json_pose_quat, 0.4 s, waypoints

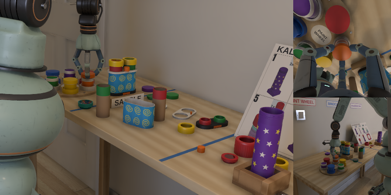R 331 210 72, 1 0 -100, 36 -93 0, 44, tips 0 -30 145, 25 15 145, -27 16 146. Base. Camera -523 -990 451, 66 68 -30, 73 -68 6
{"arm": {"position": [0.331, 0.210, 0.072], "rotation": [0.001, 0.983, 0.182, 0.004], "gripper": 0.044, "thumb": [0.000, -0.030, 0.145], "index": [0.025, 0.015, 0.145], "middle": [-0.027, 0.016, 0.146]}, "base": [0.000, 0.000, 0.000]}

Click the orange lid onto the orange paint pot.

{"arm": {"position": [0.331, 0.211, 0.054], "gripper": 0.029, "thumb": [0.000, 0.002, 0.129], "index": [-0.012, -0.007, 0.119], "middle": [0.011, -0.007, 0.120]}}
